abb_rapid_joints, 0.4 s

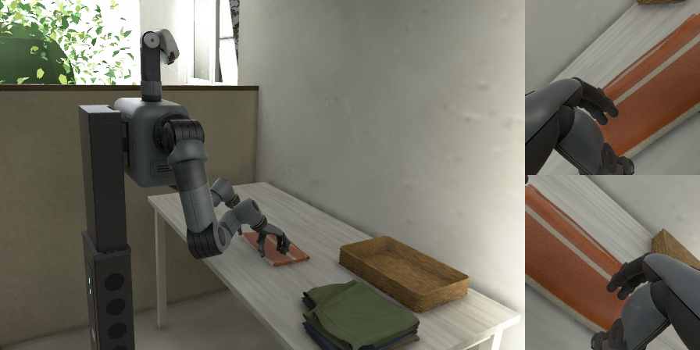R joints -1 31 -50 109 -18 -62 65, 457 -112 849, 7 0 -100, 100 -3 7, 58, tips 17 10 123, 27 84 125, 6 84 124, -16 84 121. L joints 13 42 -61 108 -8 -56 71, 477 98 850, 6 -2 -100, -99 13 -7, 58, tips 17 -10 124, 27 -84 125, 6 -84 125, -16 -84 121. Torso joints 781. Base. Camera -355 -1333 1548, 51 82 -27, 85 -52 4
T_ROB_R: MoveAbsJ [-1.3,31.2,-49.5,108.5,-17.8,-61.6,64.7], vmax, fine, tool0;
T_ROB_R: g_MoveTo 57.8;
T_ROB_R: Set_thumb [16.6,9.6,123.5];
T_ROB_R: Set_index [26.9,83.8,124.5];
T_ROB_R: Set_middle [5.6,84.1,124.4];
T_ROB_R: Set_ring [-15.9,84.4,121.3];
T_ROB_L: MoveAbsJ [13.0,42.5,-61.5,107.9,-7.7,-56.1,70.7], vmax, fine, tool0;
T_ROB_L: g_MoveTo 58.0;
T_ROB_L: Set_thumb [16.9,-9.5,123.7];
T_ROB_L: Set_index [26.9,-84.0,124.9];
T_ROB_L: Set_middle [5.6,-84.1,124.7];
T_ROB_L: Set_ring [-15.9,-83.9,120.9];
Set_torso [781.4];
Set_base [0.0,0.0,0.0];

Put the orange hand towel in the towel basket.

T_ROB_R: MoveAbsJ [-1.7,30.5,-50.3,104.4,-20.2,-58.0,67.2], vmax, fine, tool0;
T_ROB_R: g_MoveTo 58.2;
T_ROB_R: Set_thumb [16.7,9.3,123.5];
T_ROB_R: Set_index [26.7,84.0,124.5];
T_ROB_R: Set_middle [5.6,84.3,124.4];
T_ROB_R: Set_ring [-15.6,84.6,121.3];
T_ROB_L: MoveAbsJ [12.1,40.8,-62.1,103.7,-10.2,-53.2,72.0], vmax, fine, tool0;
T_ROB_L: g_MoveTo 58.5;
T_ROB_L: Set_thumb [17.0,-9.3,123.7];
T_ROB_L: Set_index [26.7,-84.2,124.9];
T_ROB_L: Set_middle [5.6,-84.6,124.7];
T_ROB_L: Set_ring [-15.7,-84.1,120.9];
Set_base [0.2,0.0,0.0];
